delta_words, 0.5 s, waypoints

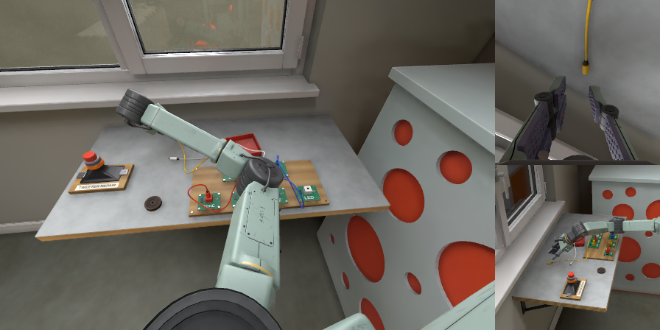R -293 456 634, -4 74 68, -78 39 -48, 30. Camera 529, 0 72 70, 100 0 0

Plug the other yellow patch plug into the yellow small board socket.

R left 4 down 14 away 4 cw 3 tipleft 2
